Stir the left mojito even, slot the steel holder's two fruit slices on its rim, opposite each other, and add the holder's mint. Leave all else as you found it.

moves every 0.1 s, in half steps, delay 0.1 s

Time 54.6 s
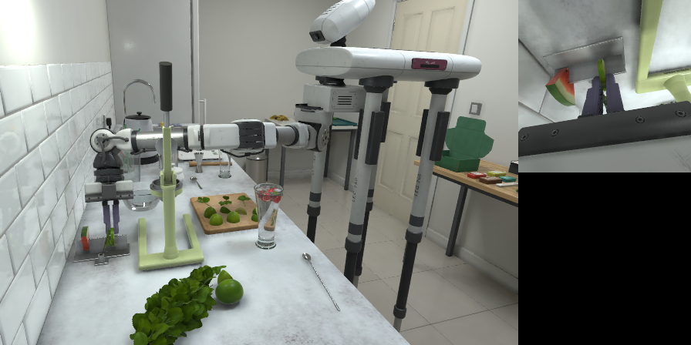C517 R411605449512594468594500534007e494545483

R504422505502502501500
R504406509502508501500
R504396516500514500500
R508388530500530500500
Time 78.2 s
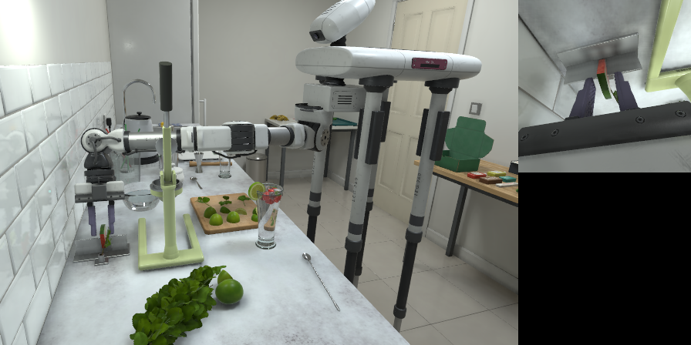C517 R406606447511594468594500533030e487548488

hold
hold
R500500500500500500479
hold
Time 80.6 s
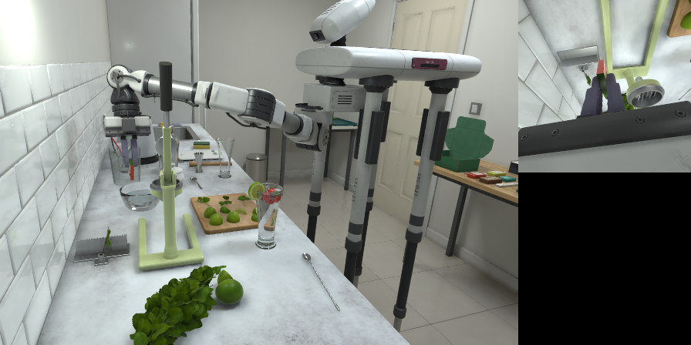C517 R419568475512596474590500543009e501525483

R608476569508470502500
R614478559510466503500
R620480544509462505500
R624480530507458504500
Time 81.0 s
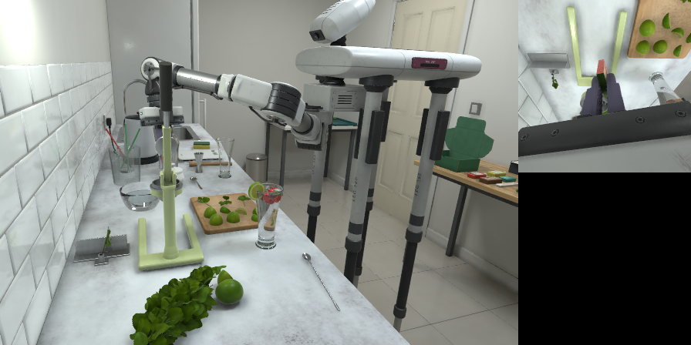C517 R440562489514597481580501560009e518521476

R628480516505454503500
R628480504505450503500
R627480490505446503500
R623482478505442503500e626506496
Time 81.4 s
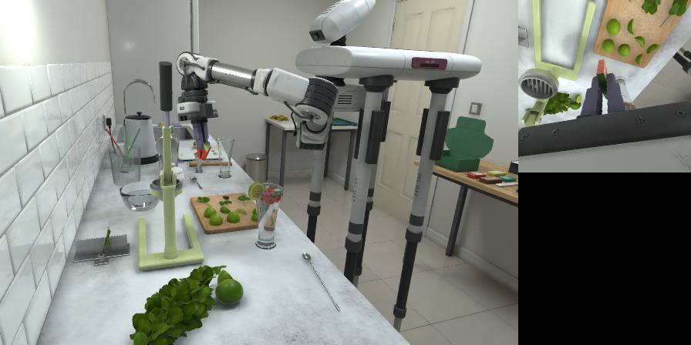C517 R466558493515598488558501581009e541517472

R617484465505440503500e623516501
R608486455503438502500
R599488447501438503500
R590490442501438503500
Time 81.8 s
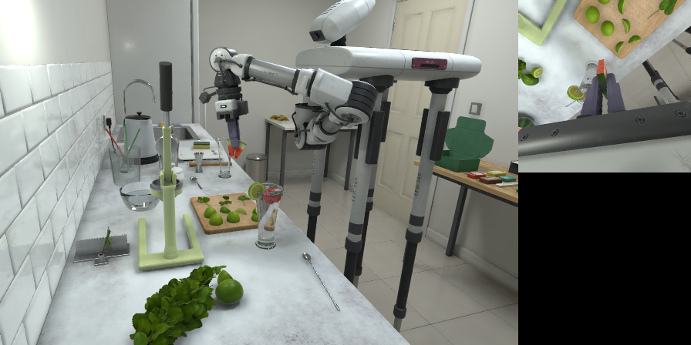C517 R489554487515599496521500598009e566519472

R579496438502440501500
R569502436500440500500
R558510439500440500500
R546518446500444500500
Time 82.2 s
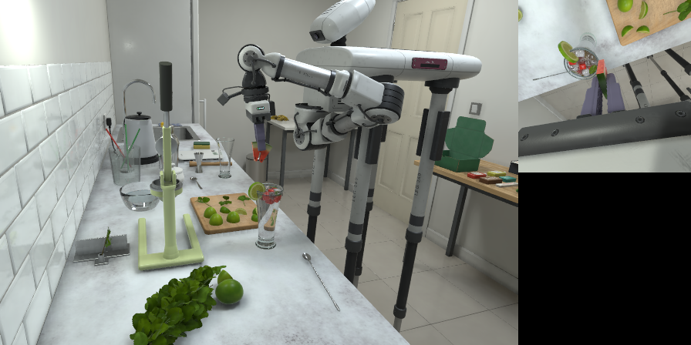C517 R506553475514599503479500598009e584519478

R529524459500456500500
R514524476498468499500
R504516489498482499500
R501506498
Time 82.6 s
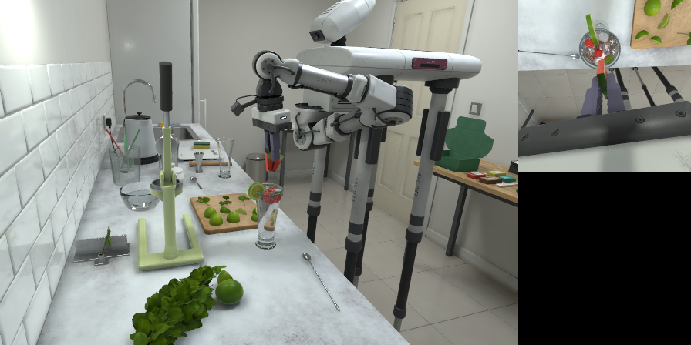C517 R512557466512599508448500586009e591520481

hold
hold
R513510510
R528522519
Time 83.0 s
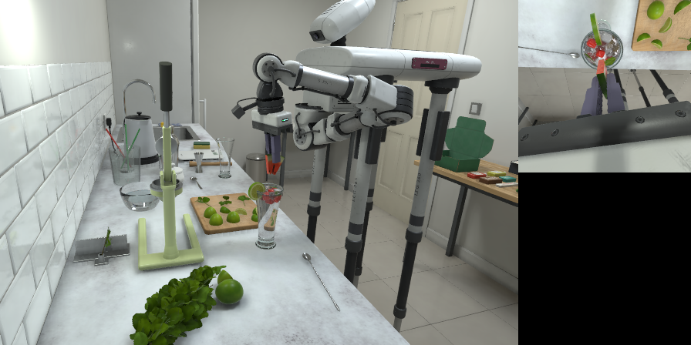C517 R513558466512599508446500584009e591520481

R537532524
R533534522499502502500
R520534514
R507532504
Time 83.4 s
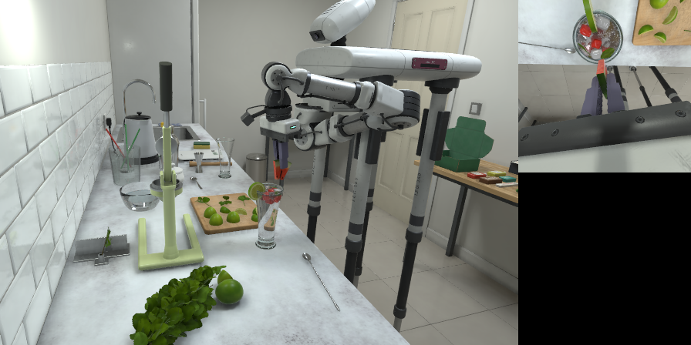C517 R519564470512599507446500584009e598524484

R500520500
R500508500
hold
hold
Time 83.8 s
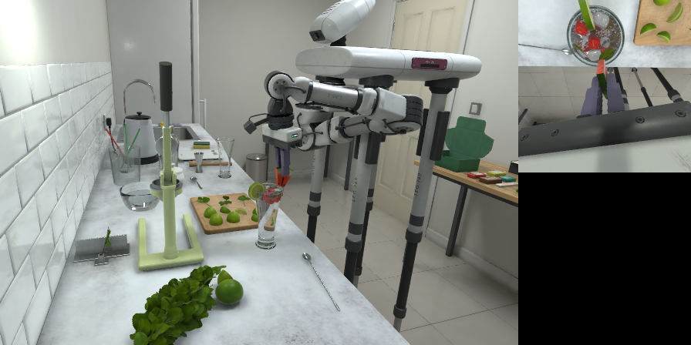C517 R520568471511599507446500584009e600526484

R498502499
R498506499
R498510499
R499512497
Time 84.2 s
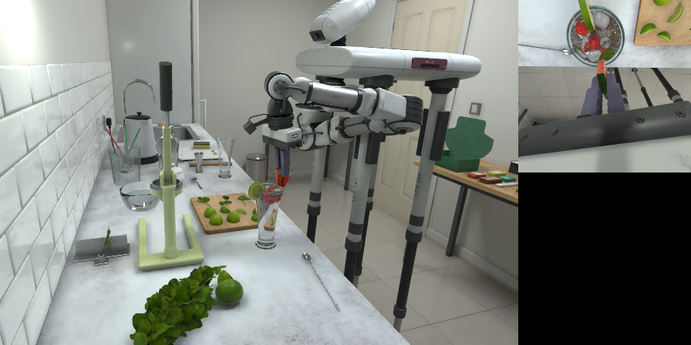C517 R519569471511599507446500584009e600526484

R498512499
R498512499
R498512499
R498514499
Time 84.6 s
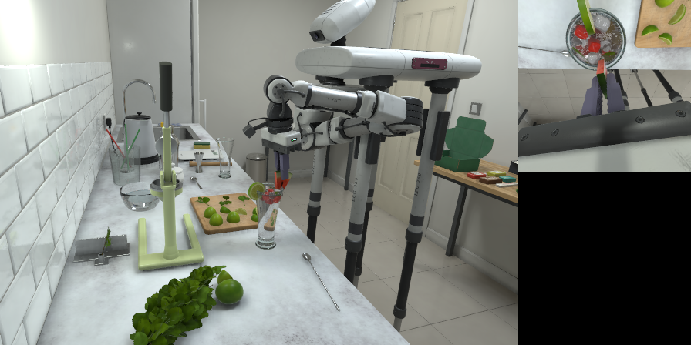C517 R519571470511599507446500584009e600527483

R498512499
R498510499
R498508499
R500508500
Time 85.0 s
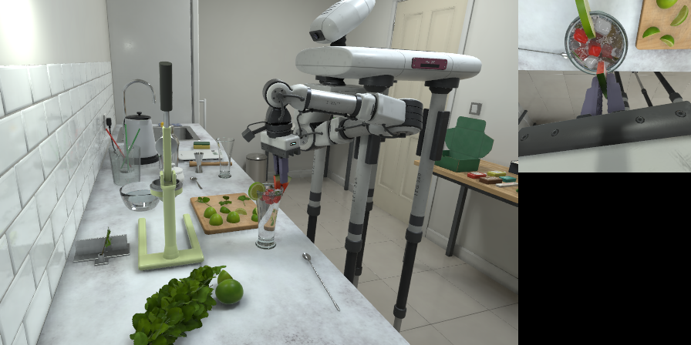C517 R519573470511599507446500584009e600528483

hold
R500504500
hold
hold
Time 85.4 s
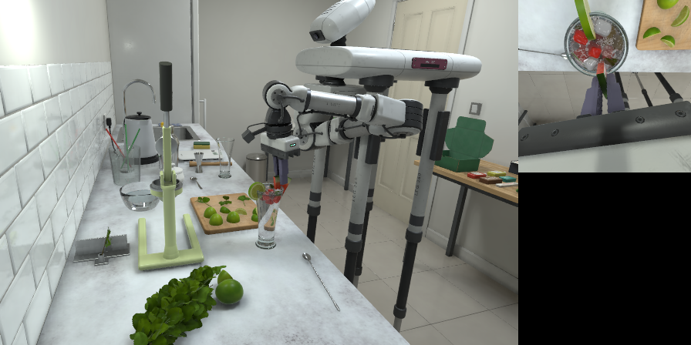C517 R518574470511599507446500584009e600529483

hold
hold
hold
hold
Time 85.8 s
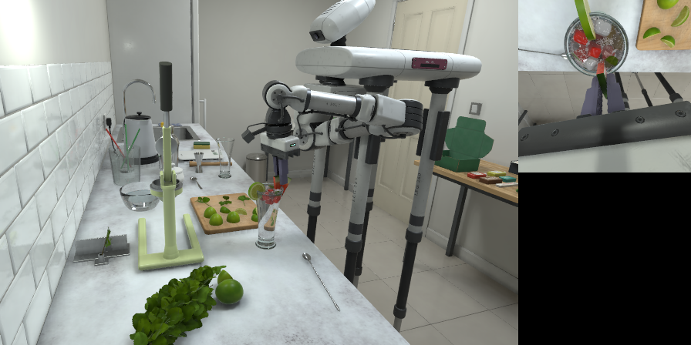C517 R518574470511599507446500584009e600529483

hold
R500500500
hold
hold
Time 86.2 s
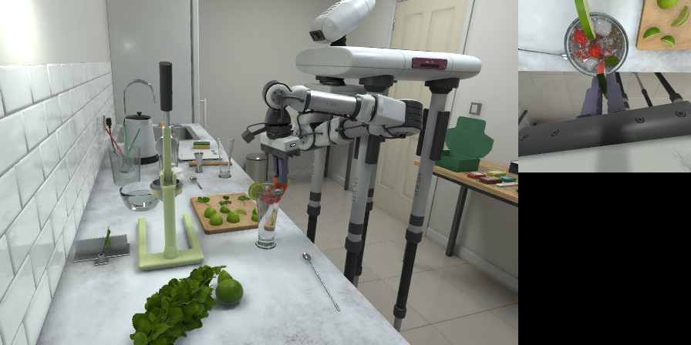C517 R518574470511599507446500584009e600529483

hold
hold
R500500500500500500521
hold
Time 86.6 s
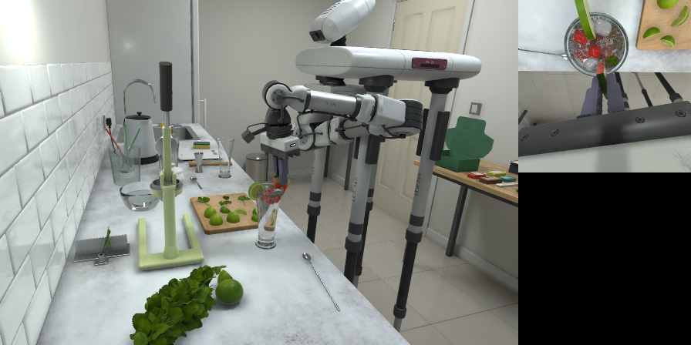C517 R518574470511599507446500584009e600529483

hold
hold
hold
hold
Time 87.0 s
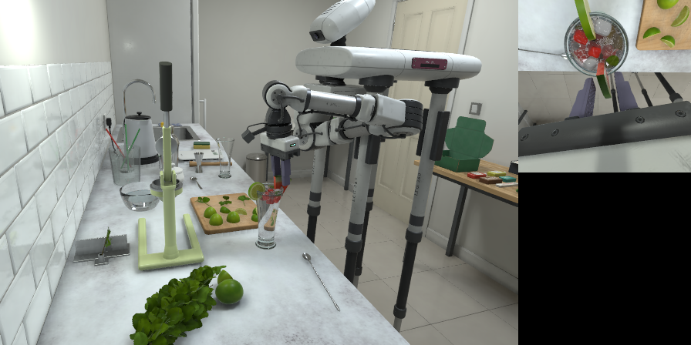C517 R518574470511599507446500584030e600529483

hold
hold
R503480502500500500511
R509458505501498498500
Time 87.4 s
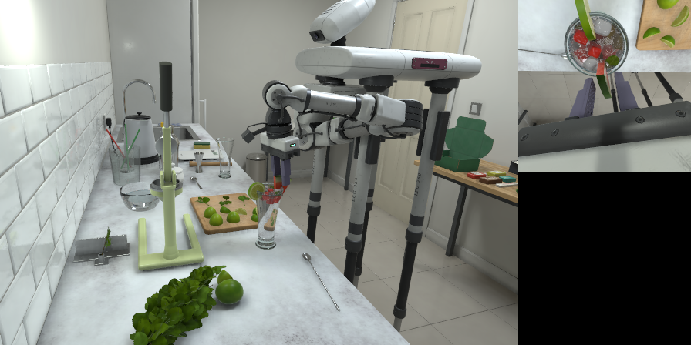C517 R518574470511599507446500584030e600529483

R511440509
R509438517503502499500
R487458548503514499500
R462486580501526498500
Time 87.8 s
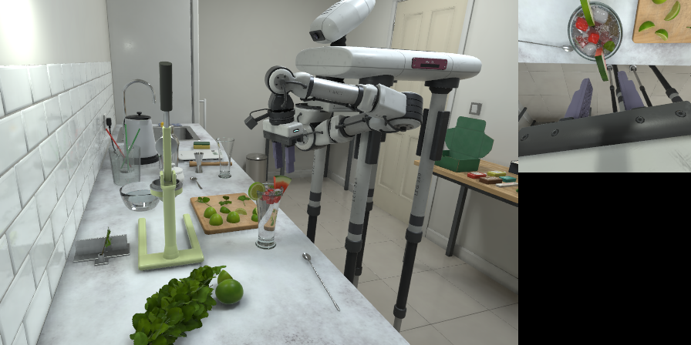C517 R520564472512599508446500584041e600524485

R434508595500538496500
R418514591500544496500
R404518578500550496500e381494445
R395522566500554496500e365502445
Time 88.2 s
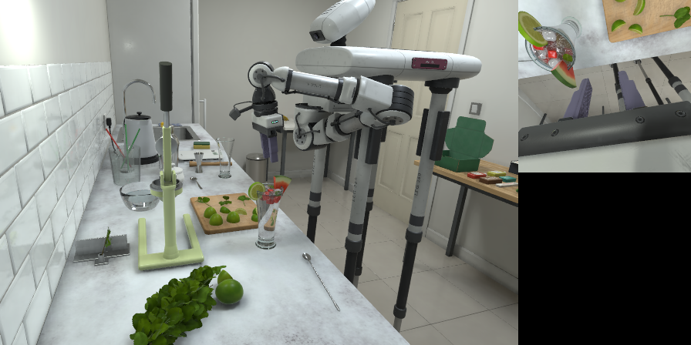C517 R509563489516599505468501595041e589520480

R384524550500556496500
R379526535499558495500
R377526519498558496500
R375526507498558496500
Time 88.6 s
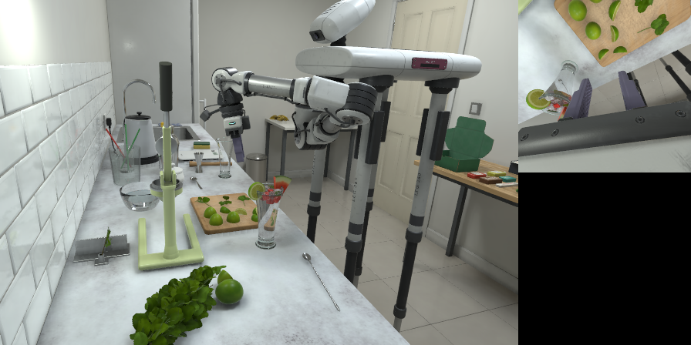C517 R487567500520598497506502600041e559520471

R374526492497558498500
R374528481497558498500
R375526467495556497500
R378524455494554499500
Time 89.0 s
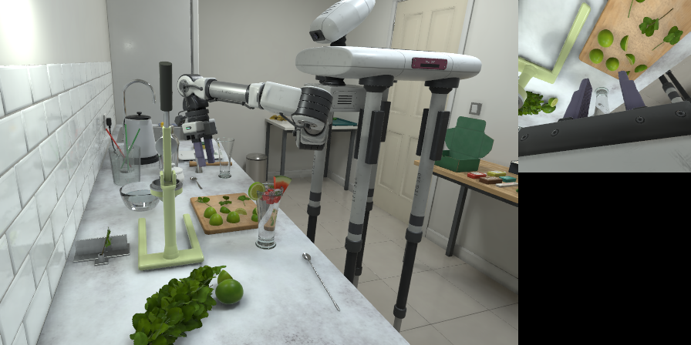C517 R461573500520597487546502589041e532523471

R381524443494550499500
R385522431496548500500
R392520419493546500500
R400518410493544500500
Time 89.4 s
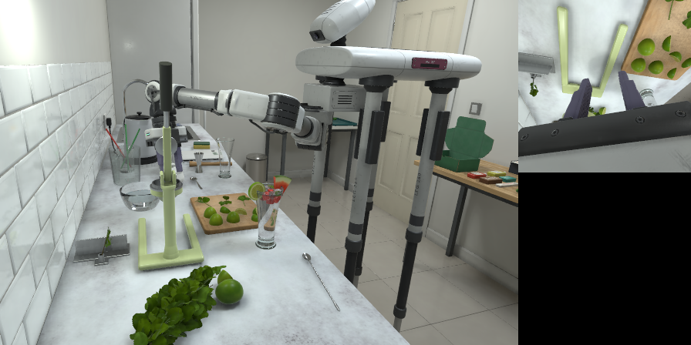C517 R437578490516596478574503567041e513528475

R412516398493540500500
R422514388495534501500
R438512377495530501500
R453510372495526501500
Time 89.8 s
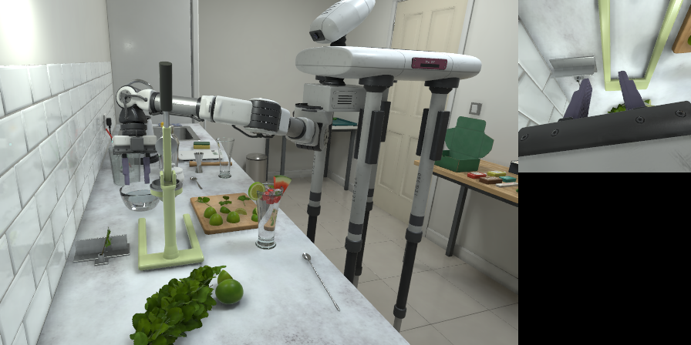C517 R418582472509595471590505544041e503532480

R474508368495522501500
R493508372495516501500
R508508393495510501500
R514504422496506502500
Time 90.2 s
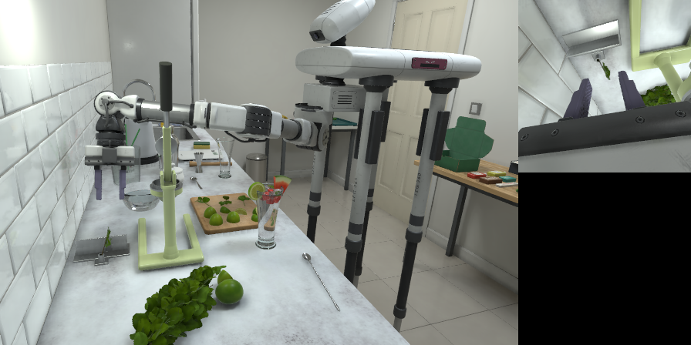C517 R411584448504595468596506529041e497536482

R512502456
hold
hold
hold
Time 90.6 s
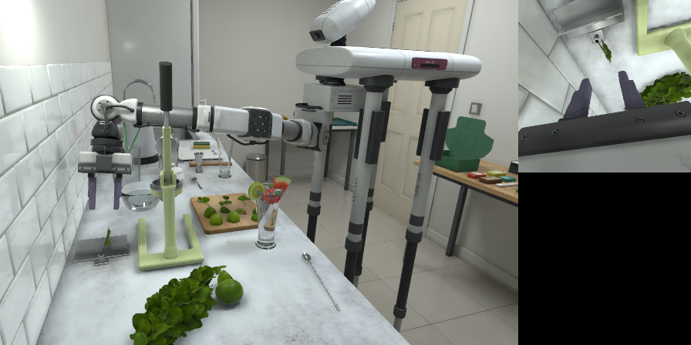C517 R413585438502594467596507526041e498537481

R499520497498498499500
R498542499
R496554500
R496552500
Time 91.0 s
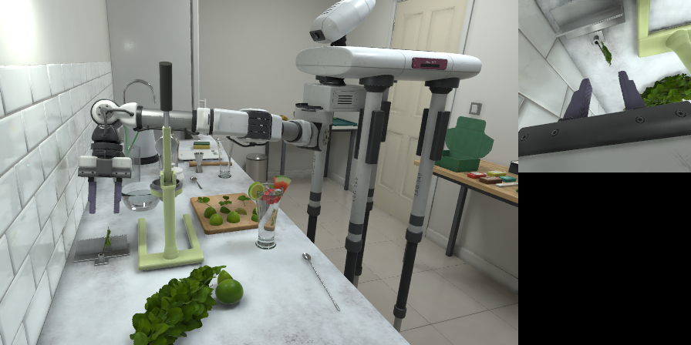C517 R412589437503594466596507527041e498539481

R496548500
R497546501
R497542498
R498540499
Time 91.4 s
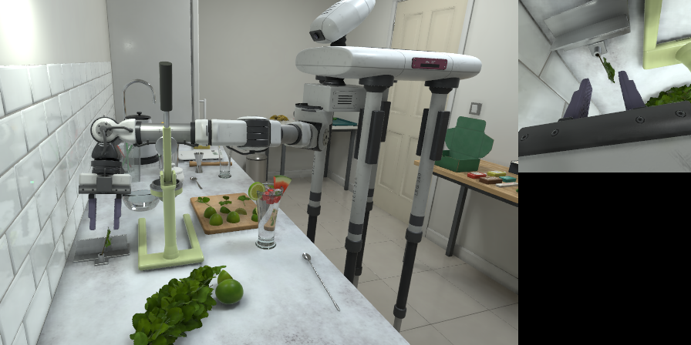C517 R412599437503594466596507527041e498543480

R498524499
hold
R500500500
hold
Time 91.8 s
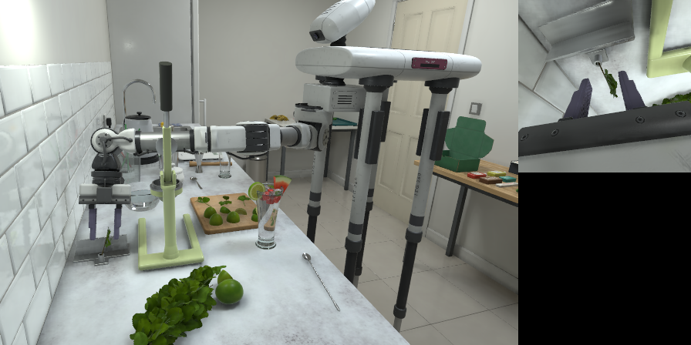C517 R411604437503594466596507527041e497546480

hold
hold
R500500500500500500470
hold
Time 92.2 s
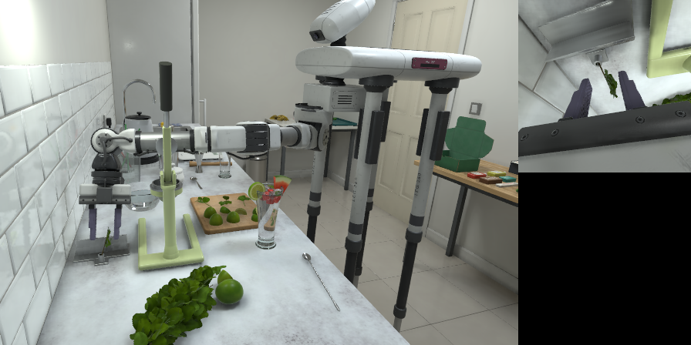C517 R411604437503594466596507527041e497546480

hold
hold
hold
hold
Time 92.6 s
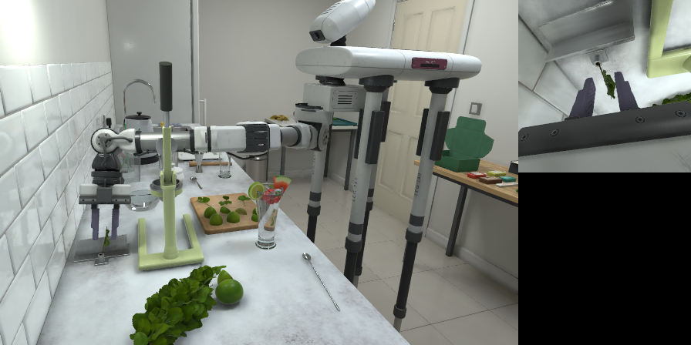C517 R411604437503594466596507527023e497546480

hold
hold
hold
hold
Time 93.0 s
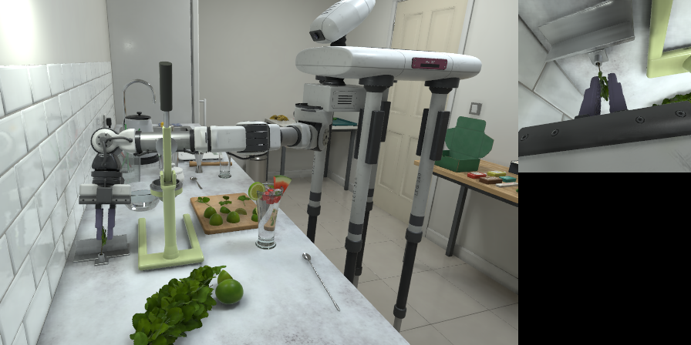C517 R411604437503594466596507527012e497546480

R502476501
R502452504
R502428504
R502418504
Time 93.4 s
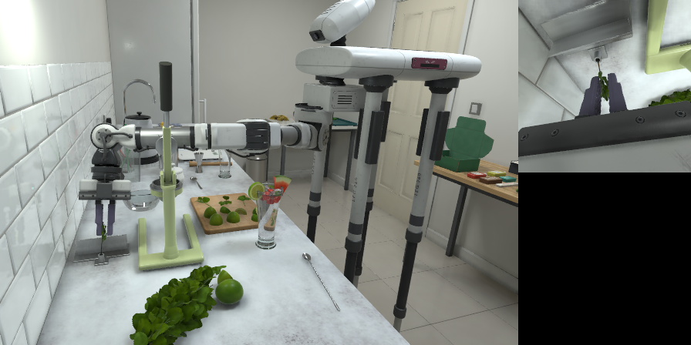C517 R411600437503594466596507527012e498544480

R502406504
R500400512500502500500
R498402538500510500500
R496408570500522500500
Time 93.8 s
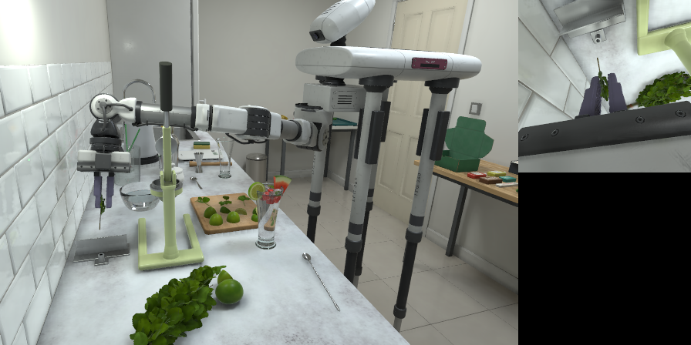C517 R412581439503594466596507526012e497535483

R510412585500532500500
R529414587500536500500
R553418578499540497500e578454475
R571424573500544496500
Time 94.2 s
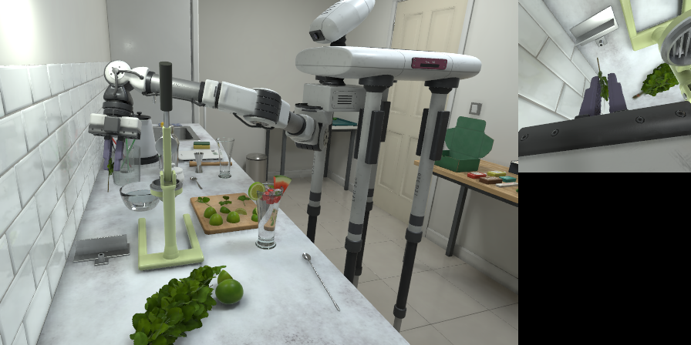C517 R414563454495594465599508507012e506524481

R587434561502544497500
R599442552502544497500
R609450544502544497500
R615458538500544496500
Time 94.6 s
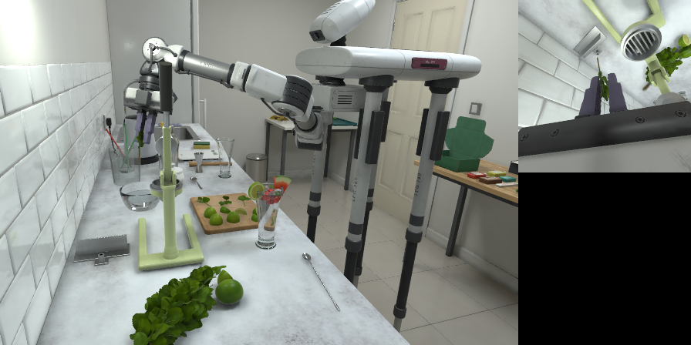C517 R430548467486594468597506477012e525516476

R620468532500542496500
R625474526499542495500
R626482519500540493500
R629488514500538493500
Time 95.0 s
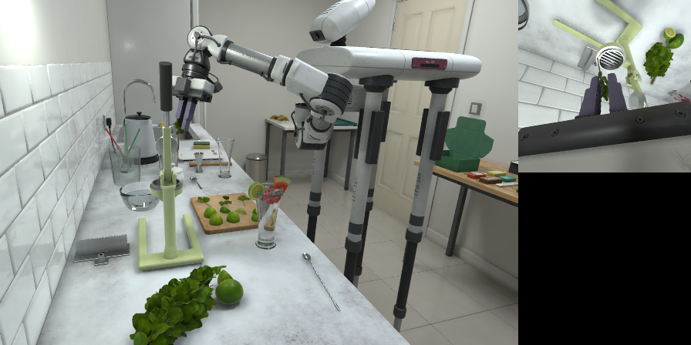C517 R454540474479594472586504449012e550515472

R629496510500534493500
R632502505497532493500e623540513
R632512502495530492500e631532530
R630522496495528492500e641524549
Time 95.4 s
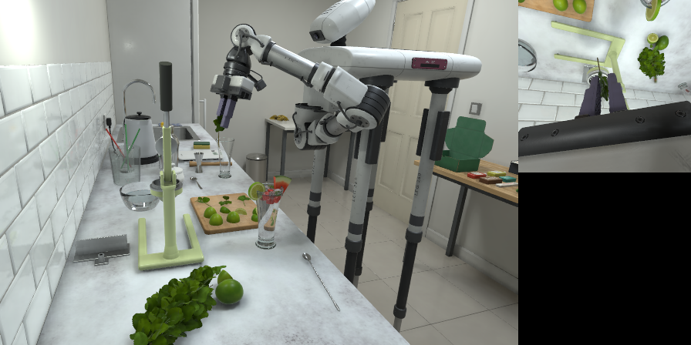C517 R480539476476594475570499429012e574522473

R624536495493524491500e636526561
R615546494491520492500e618540559
R583550501491514492500
R548544505491506492500e541546513
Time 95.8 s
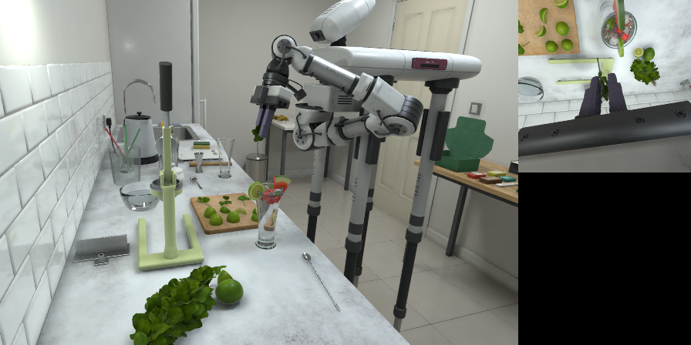C517 R506545475476593473557491418012e601529483

R519528504e511530497
R504512500
hold
R500500500
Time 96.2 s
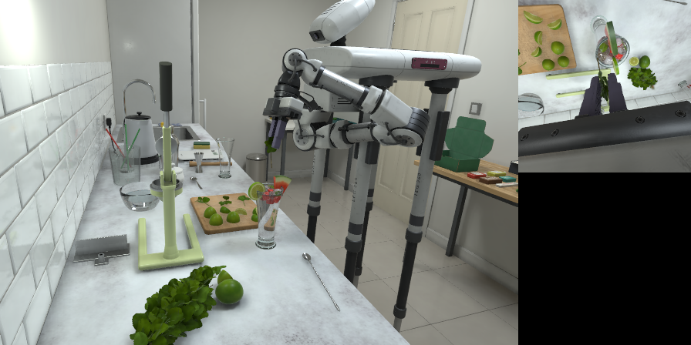C517 R512551476478593470554486417012e606535485

R498500499
R486510489e498484503
R474520477500502500500e496472507
R471530474e493482500
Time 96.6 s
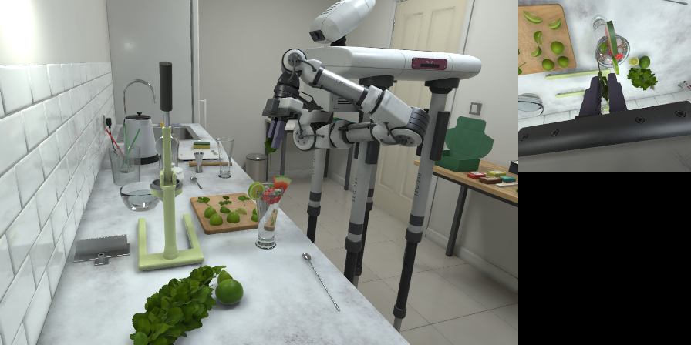C517 R511552475478593470554486417012e605534485

R477536477
R487538483
R496538491
R503538495500500500500
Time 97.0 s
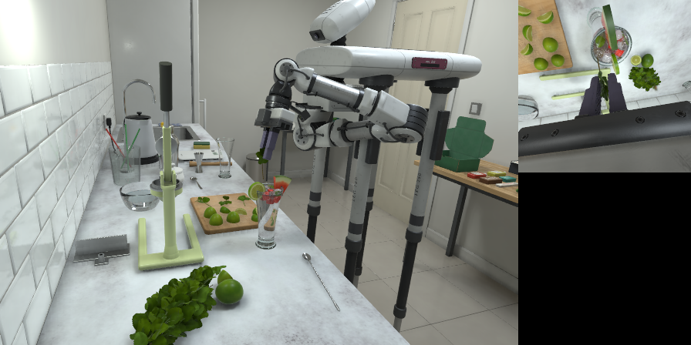C517 R506559470478593470553486417012e604533484

R503540495
R503540495
R503540495
R505538496
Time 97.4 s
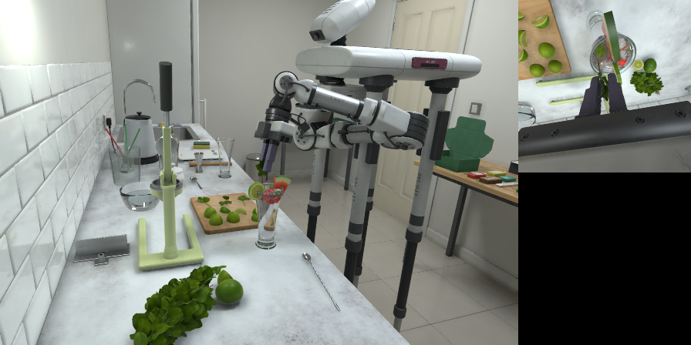C517 R506567469478593470553486417012e605538484

R504532498
R501520498
hold
hold
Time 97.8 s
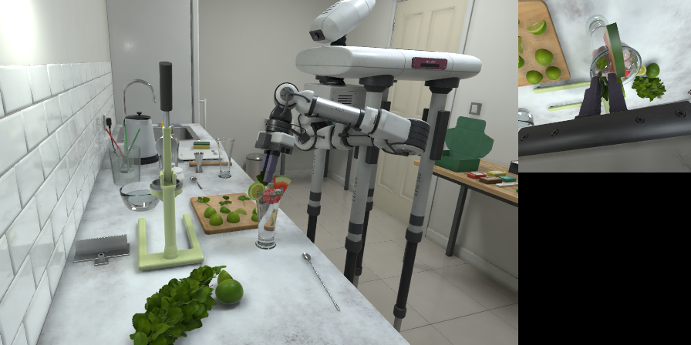C517 R507573469478593470553486417012e607542484

hold
hold
hold
hold
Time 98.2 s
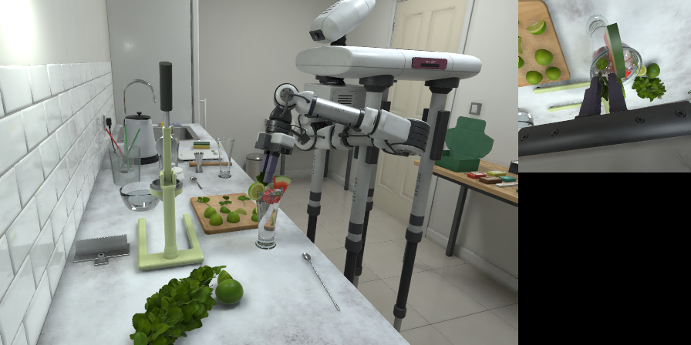C517 R507573469478593470553486417012e607542484

hold
hold
hold
hold
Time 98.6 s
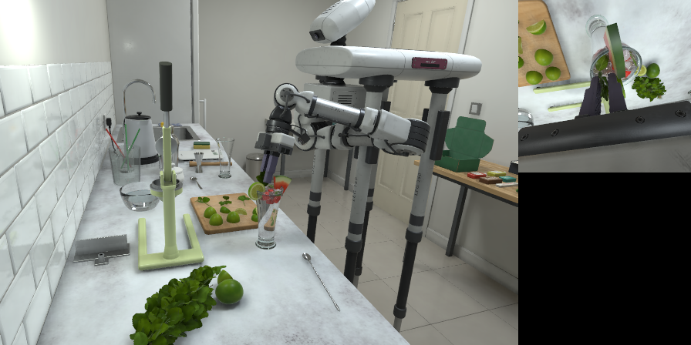C517 R507573469478593470553486417012e607542484

R499500502500500500512
R497500505
R496500507
R497500505
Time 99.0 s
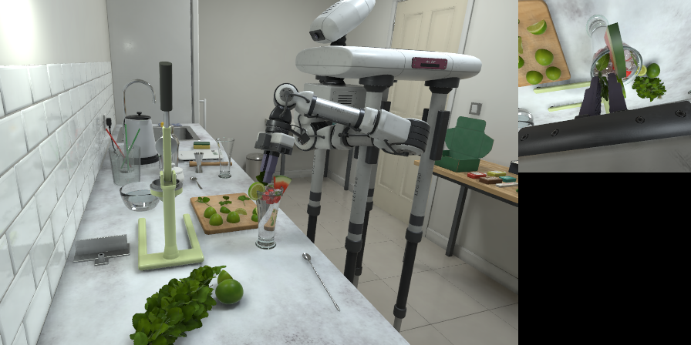C517 R507573469478593470553486417012e607542484

R498500503
hold
hold
hold
